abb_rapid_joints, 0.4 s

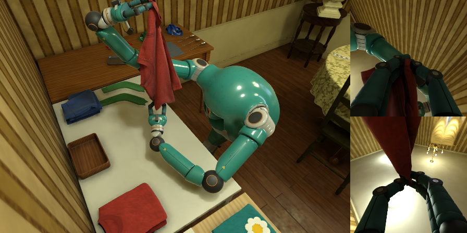R joints 137 34 12 41 143 -98 -108, 413 -119 677, -71 63 32, -66 -75 0, 0, tips 0 -7 146, 12 5 147, -12 5 148. L joints 90 34 -57 94 -6 47 -8, 390 -169 195, -46 -82 34, 87 -49 0, 0, tips 0 5 146, 12 -4 148, -12 -5 148. Torso joints 314. Base. Camera 764 636 958, -36 -61 -71, -86 51 -1
T_ROB_R: MoveAbsJ [137.5,33.5,11.7,40.9,143.0,-97.6,-108.3], vmax, fine, tool0;
T_ROB_R: g_MoveTo 0.0;
T_ROB_R: Set_thumb [0.0,-7.1,145.7];
T_ROB_R: Set_index [11.5,5.2,146.9];
T_ROB_R: Set_middle [-11.5,5.3,147.8];
T_ROB_L: MoveAbsJ [90.2,33.9,-57.5,93.8,-5.5,46.8,-7.9], vmax, fine, tool0;
T_ROB_L: g_MoveTo 0.0;
T_ROB_L: Set_thumb [0.0,5.2,146.3];
T_ROB_L: Set_index [11.5,-4.4,147.5];
T_ROB_L: Set_middle [-11.5,-5.3,147.8];
Set_torso [313.6];
Set_base [0.0,0.0,0.0];

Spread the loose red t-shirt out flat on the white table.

T_ROB_R: Set_thumb [0.0,24.1,125.6];
T_ROB_R: Set_index [11.5,-18.5,133.3];
T_ROB_R: Set_middle [-11.5,-20.4,133.0];
T_ROB_L: MoveAbsJ [90.3,34.1,-57.4,94.1,-5.5,46.6,-7.7], vmax, fine, tool0;
T_ROB_L: Set_thumb [0.0,-26.6,124.0];
T_ROB_L: Set_index [11.5,21.5,131.9];
T_ROB_L: Set_middle [-11.5,21.3,132.0];
Set_base [0.0,-0.1,0.0];
